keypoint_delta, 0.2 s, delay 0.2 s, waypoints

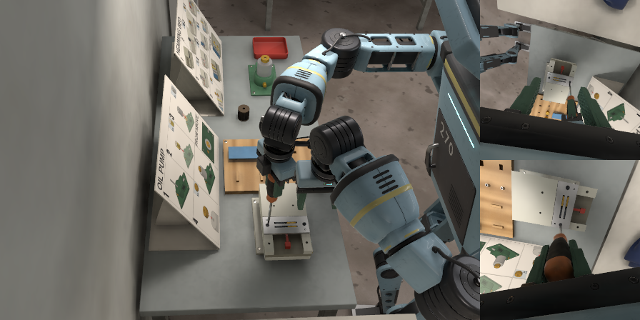R 109 964 772, 0 100 0, 45 0 -89, 29. L 184 846 636, 0 100 9, -100 0 -5, 60. Base. Camera 1193, 2 75 66, 100 -3 0

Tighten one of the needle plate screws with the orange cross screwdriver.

R498501502505500468495500532 L500501501499499500499499500 B500500500
